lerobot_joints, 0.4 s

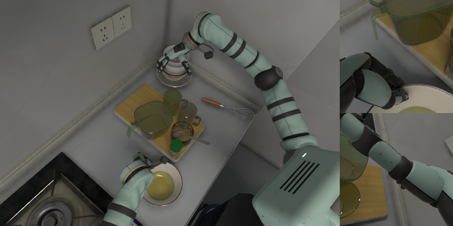R joints 108 66 -53 64 132 -98 10, 680 -257 223, -1 0 -100, 70 71 0, 73, tips 103 4 28, 18 89 104, 3 90 105. L joints 106 61 -76 110 106 -68 92, 538 38 61, -35 -35 -87, -93 21 29, 0, tips 12 -31 104, 18 -42 105, 4 -43 104. Torso joints 103. Camera 395 221 796, 26 -47 -85, -79 -60 9
{"right_j1.pos": 107.6, "right_j2.pos": 66.0, "right_j3.pos": -53.4, "right_j4.pos": 63.6, "right_j5.pos": 132.0, "right_j6.pos": -97.8, "right_j7.pos": 10.0, "right_grip.pos": 91, "right_thumb_x.pos": 103.0, "right_thumb_y.pos": 3.6, "right_thumb_z.pos": 28.3, "right_index_x.pos": 17.7, "right_index_y.pos": 89.3, "right_index_z.pos": 104.2, "right_middle_x.pos": 3.4, "right_middle_y.pos": 89.7, "right_middle_z.pos": 105.3, "left_j1.pos": 105.9, "left_j2.pos": 61.3, "left_j3.pos": -76.3, "left_j4.pos": 109.6, "left_j5.pos": 106.5, "left_j6.pos": -68.1, "left_j7.pos": 92.2, "left_grip.pos": 0, "left_thumb_x.pos": 11.7, "left_thumb_y.pos": -30.9, "left_thumb_z.pos": 104.1, "left_index_x.pos": 18.0, "left_index_y.pos": -41.5, "left_index_z.pos": 105.3, "left_middle_x.pos": 3.6, "left_middle_y.pos": -43.4, "left_middle_z.pos": 103.6, "t1.pos": 102.6}

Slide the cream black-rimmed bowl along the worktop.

{"right_j1.pos": 107.6, "right_j2.pos": 66.0, "right_j3.pos": -53.4, "right_j4.pos": 63.6, "right_j5.pos": 132.0, "right_j6.pos": -97.8, "right_j7.pos": 10.0, "right_grip.pos": 91, "right_thumb_x.pos": 103.0, "right_thumb_y.pos": 3.5, "right_thumb_z.pos": 28.2, "right_index_x.pos": 17.8, "right_index_y.pos": 89.0, "right_index_z.pos": 104.3, "right_middle_x.pos": 3.4, "right_middle_y.pos": 89.6, "right_middle_z.pos": 105.3, "left_j1.pos": 106.0, "left_j2.pos": 61.4, "left_j3.pos": -76.2, "left_j4.pos": 109.5, "left_j5.pos": 106.7, "left_j6.pos": -68.2, "left_j7.pos": 92.2, "left_grip.pos": 1, "left_thumb_x.pos": 15.7, "left_thumb_y.pos": -43.9, "left_thumb_z.pos": 100.1, "left_index_x.pos": 16.9, "left_index_y.pos": -34.4, "left_index_z.pos": 102.5, "left_middle_x.pos": 3.7, "left_middle_y.pos": -42.0, "left_middle_z.pos": 102.5, "t1.pos": 102.7}
